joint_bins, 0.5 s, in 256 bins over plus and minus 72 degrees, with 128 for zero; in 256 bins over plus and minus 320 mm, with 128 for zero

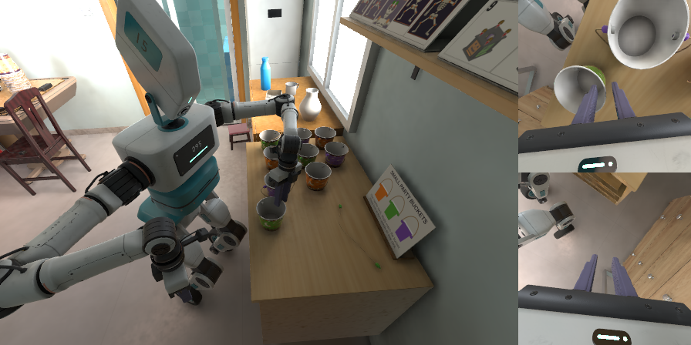R joints 128 81 -116 129 -79 98 -6, 320 -350 137, -3 -5 -100, 80 -60 1, 32. L joints 92 36 -90 105 -82 84 -133, 425 100 91, -5 -14 -99, 36 92 -15, 32. Torso joints 266. Base. Camera 640 -482 799, -35 66 -67, 90 44 -4

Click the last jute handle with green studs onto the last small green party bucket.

128 128 128 128 128 128 128 63 136 126 130 115 133 137 152 63 128 128 128 128
